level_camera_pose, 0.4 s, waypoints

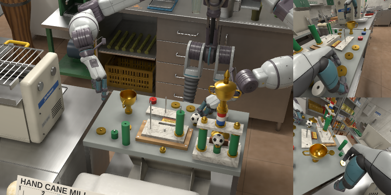R -212 1136 1626, -1 100 0, 44 1 -90, 58, tips 21 4 153, 21 111 155, 8 54 92. L 302 1272 1651, -18 93 33, 86 -1 50, 30, tips 24 -23 134, 24 -93 136, 9 -54 92. Base. Camera 1273, 0 58 81, 100 0 0
R447784656499600500544501410058t500500500i500500500m500500500 L575818663482593533586499550030t500500500i500500500m500500500 B500500500

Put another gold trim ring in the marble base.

R447784657499600500544501410058 L576819663482593533586499550026t500496500i501503499
